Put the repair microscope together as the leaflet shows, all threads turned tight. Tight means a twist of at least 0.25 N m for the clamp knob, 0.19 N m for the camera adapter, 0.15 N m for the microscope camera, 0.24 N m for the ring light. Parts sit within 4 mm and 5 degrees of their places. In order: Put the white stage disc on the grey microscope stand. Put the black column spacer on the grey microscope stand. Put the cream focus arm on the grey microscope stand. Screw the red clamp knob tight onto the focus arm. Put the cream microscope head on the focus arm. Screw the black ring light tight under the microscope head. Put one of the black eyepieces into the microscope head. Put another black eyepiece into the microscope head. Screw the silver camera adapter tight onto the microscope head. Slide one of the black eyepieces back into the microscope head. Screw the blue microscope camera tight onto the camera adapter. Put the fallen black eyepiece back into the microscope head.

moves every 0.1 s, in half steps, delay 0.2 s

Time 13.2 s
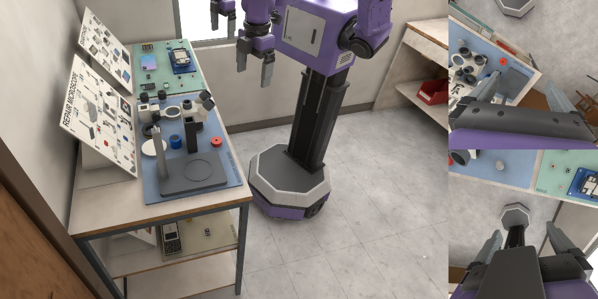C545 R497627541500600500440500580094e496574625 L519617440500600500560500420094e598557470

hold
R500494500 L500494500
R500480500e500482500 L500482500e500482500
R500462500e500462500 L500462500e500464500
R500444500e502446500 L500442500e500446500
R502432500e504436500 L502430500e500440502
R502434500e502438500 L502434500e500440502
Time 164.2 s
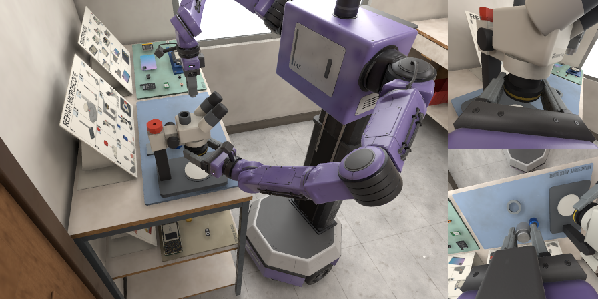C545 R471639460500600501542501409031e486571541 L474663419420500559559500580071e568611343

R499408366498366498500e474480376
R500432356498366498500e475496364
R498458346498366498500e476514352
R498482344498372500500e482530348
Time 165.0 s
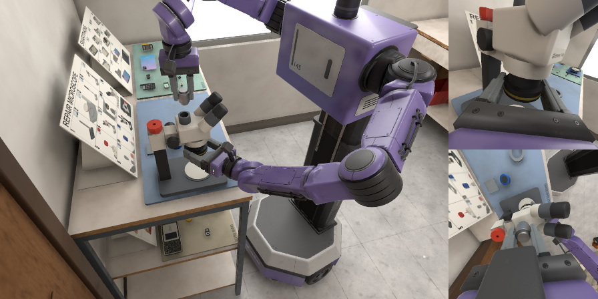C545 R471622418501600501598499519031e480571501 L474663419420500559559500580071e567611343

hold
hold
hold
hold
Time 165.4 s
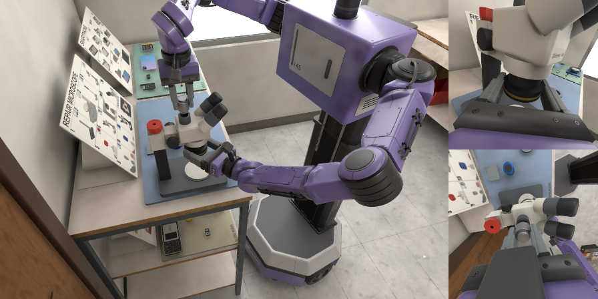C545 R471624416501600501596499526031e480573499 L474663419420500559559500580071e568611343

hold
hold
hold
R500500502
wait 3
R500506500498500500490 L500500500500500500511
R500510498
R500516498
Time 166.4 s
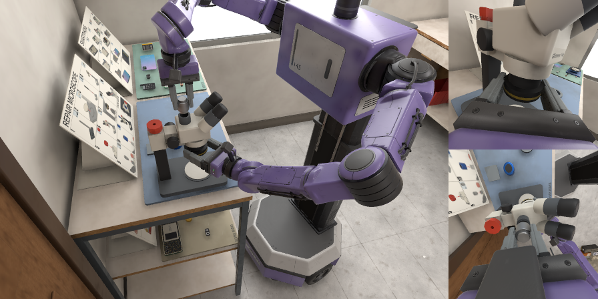C545 R471624416501600500597499526031e480573499 L474663419420500559559500580072e568611343

R502516500
R502518500
R502516500
R500514500
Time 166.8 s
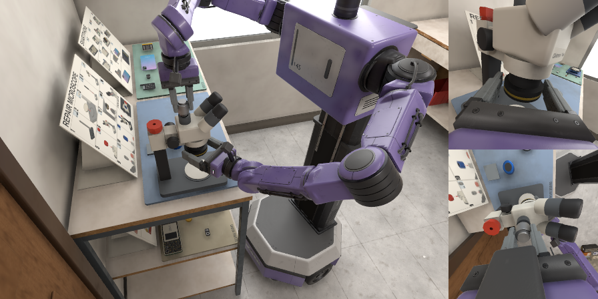C545 R471627416501600500597499526030e479574499 L474664419420500559559500580082e568611343

R500508500500508500500
R500502500500546500500
R498502502500592500500e510474501
R498502502500630500500
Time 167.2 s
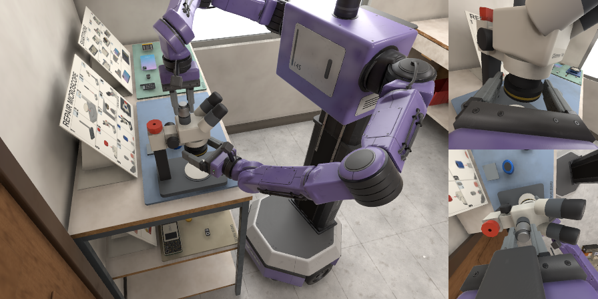C545 R471628416501600500598499521030e479574499 L474663419420500559559500580082e568611343

R498502502500648500500
R498502502500656500500
R498502502502658500500e529448490
R500502502502658500500
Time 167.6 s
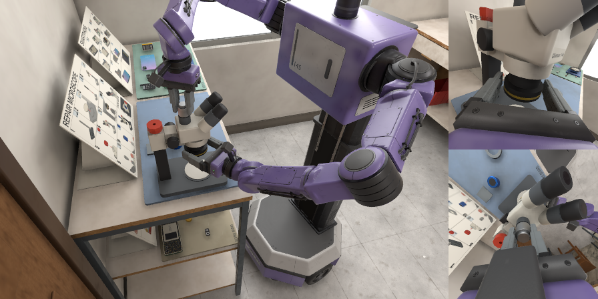C545 R471628416500600499587499452030e482567499 L474663419420500559559500580082e568611343

R500502502502658500500
R500502502502658500500
R500502502502658500500e539450481
R500502502502658500500
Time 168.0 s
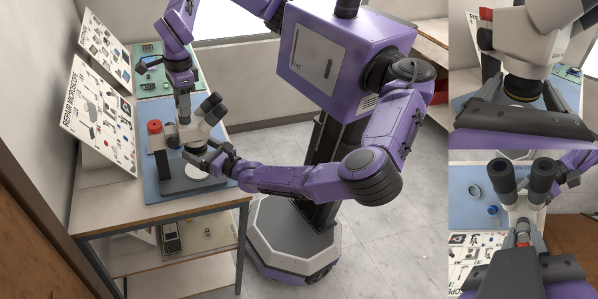C545 R470628416500600499522500402030e488559497 L474663419420500559559500580082e568611343

R500500502502658498500
R500500502502660498500
R502500502502660498500
R502500502502658500500e552464465
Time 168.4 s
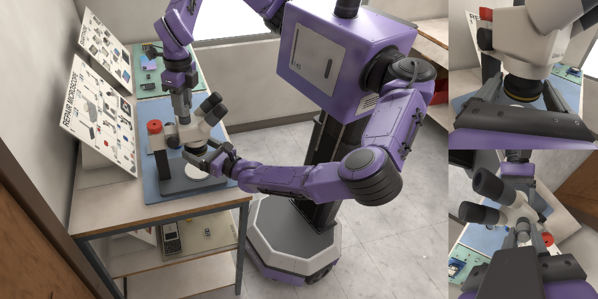C545 R471628416500600500441500419030e494551494 L474663419420500559559500580082e567611343

R502500502504658500500
R502500500504658498500
R500500500502658498500
R500500500502658498500
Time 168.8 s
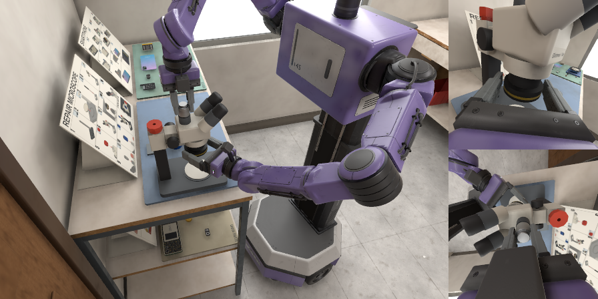C545 R471628416500600500400500490030e503545489 L474664419420500559559500580082e568611343

R500500500502658498500
R500500500502658498500
R500500500502658500500
R500500500502658500500e544494465
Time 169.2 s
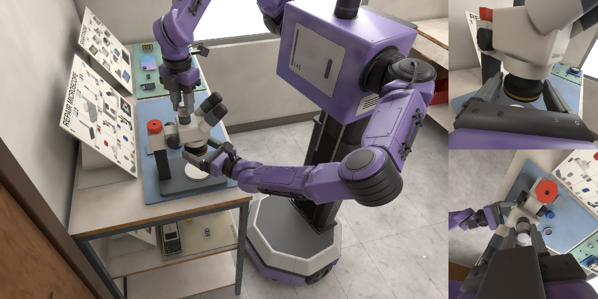C545 R471628416501600500427501568030e512542482 L474663419420500559559500580082e568611343

R500500500502658500500e523498482
R498500500502658500500e509500493
R498500500502658500500e504500496
R498500500502658500500e504500494
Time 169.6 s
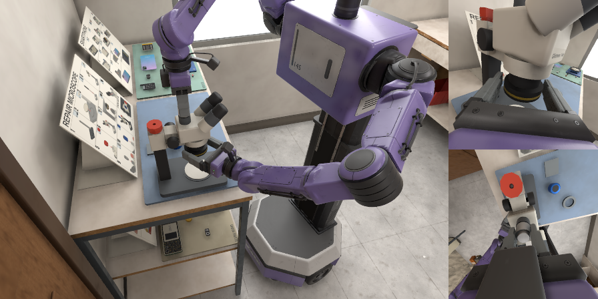C545 R471628416501600500502500600030e517541478 L474663419420500559559500580082e568611343

R498500500502658500500e504500494
R498500500502658500500e504500494
R498502502502658498500
R498502502502658498500e530502474
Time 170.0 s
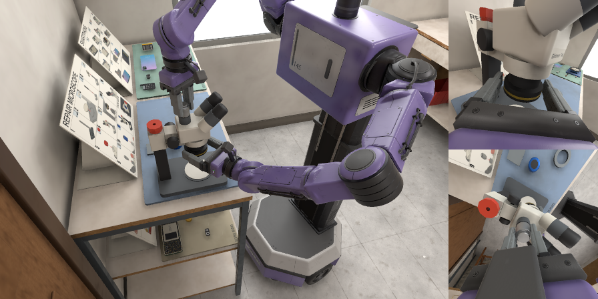C545 R471628416501600499576500565030e518541477 L474663419420500559559500580082e568611343

R498500502502650498500e526502476
R498500502502612498500e513502487
hold
R500500502502528498500
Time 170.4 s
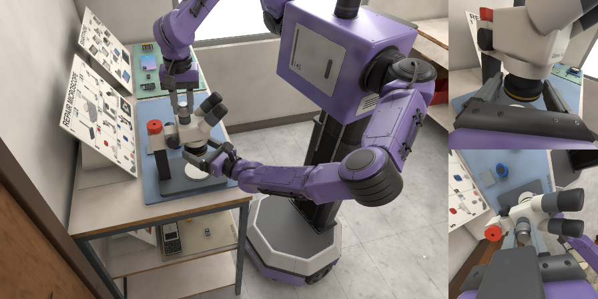C545 R471628416500600499600500491030e522541474 L474663419420500559559500580082e568611343

hold
hold
hold
R500500502502452500512
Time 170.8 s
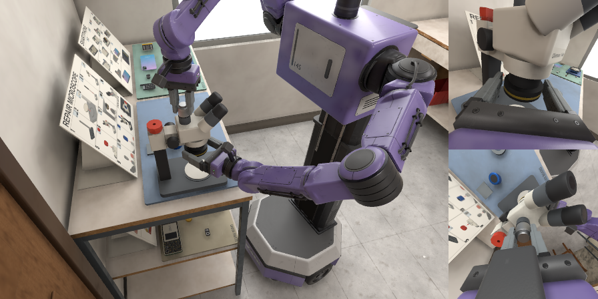C545 R471628416500600499598500479030e522541474 L474663419420500559559500580082e568611343

R500500502502404500500
R500500502502364500500e451502537
R500500502500348500500
R500498500500342500500
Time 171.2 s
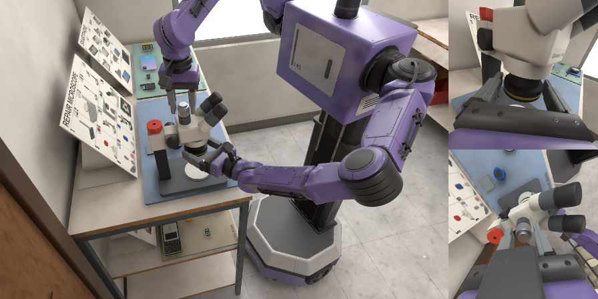C545 R471628416500600500599500516042e519541477 L474663419420500559559500580082e568611343

R500498500500340500500
R500498500500340500500e437518546
R500500500500340498500
R500500500498340498500
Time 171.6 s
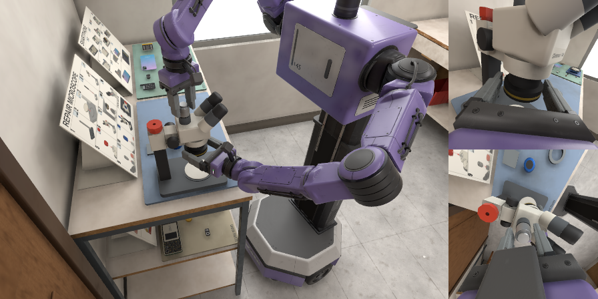C545 R471628416500600500553500585042e510542483 L474663419420500559559500580082e568611343

R498500500498340500500
R500500500498340500500e441536538
R500500500500340500500
R500500500500340500500
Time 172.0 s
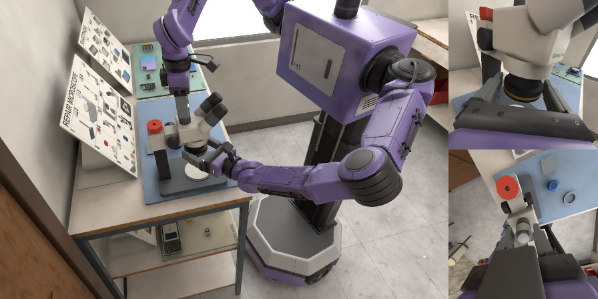C545 R471628416501600500470500596042e501547490 L474664419420500559559500580082e568611343

R498498500498340500500e446546530
R500500500498340500500
R500500502498340500500e450552527
R500500502500340500500
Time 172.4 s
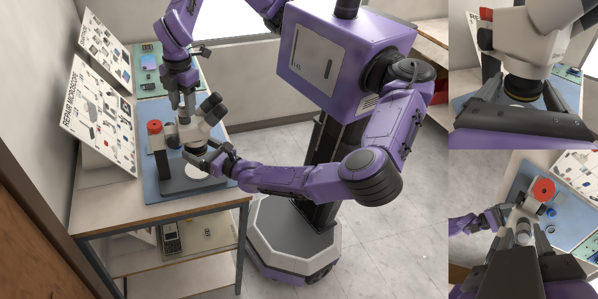C545 R471628416501600500408501540042e492554495 L474663419420500559559500580082e568611343

R500500500500340500500e459554517
R500500500500340500500
R500500500498340500500e465554514
R498500500498340500500
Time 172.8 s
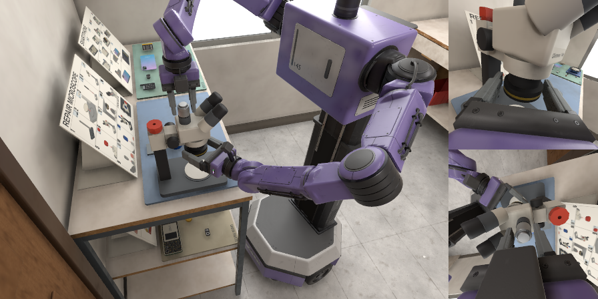C545 R471628416501600500410501457042e486562498 L474663419420500559559500580082e568611343

R500500500498340500500e469558508
R500500500500340500500
R500500500500340500500
R500500500500340500500e478558501
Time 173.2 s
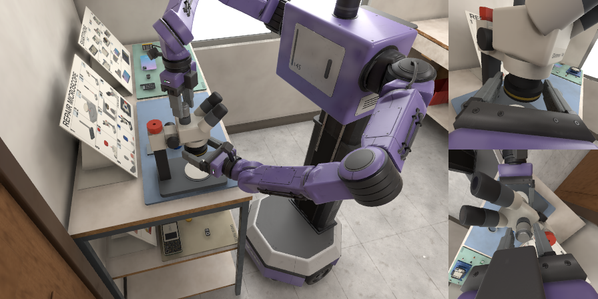C545 R471628416501600500474501403042e481570499 L474663419420500559559500580082e568611343

R500500500498340500500
R500500502498340500500
R498500502498340500500e484558497
R500500502500340500500
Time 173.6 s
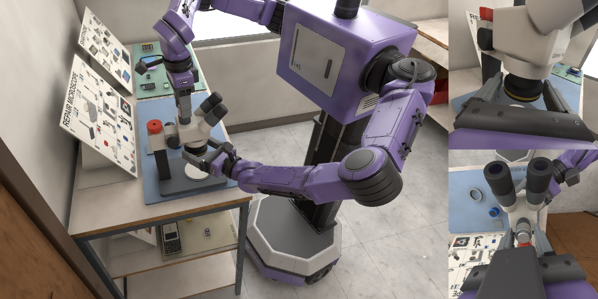C545 R471628416501600500556500417042e478578499 L474664419420500559559500580082e568611343

R500500500500340500500
R500500500500340500500e491558489
R500500500498348500500
R500500500498388500500
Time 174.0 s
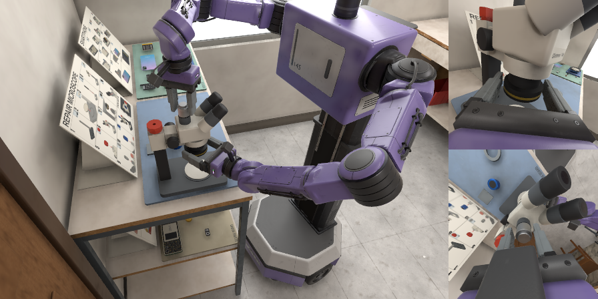C545 R471628416500600501599500488042e476587498 L474663419420500559559500580082e568611343

R500500500500434500500
R500500500
hold
hold
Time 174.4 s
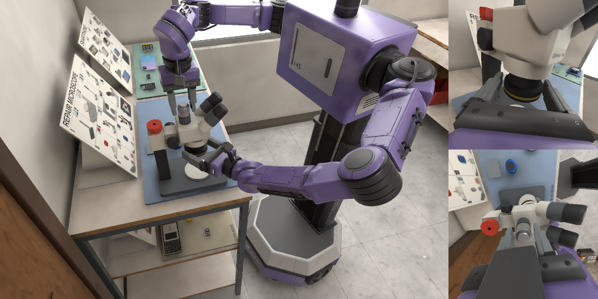C545 R471628416500600500593500536042e475592498 L474664419420500559559500580082e567611343

hold
R500500500500500500480
hold
R500500500
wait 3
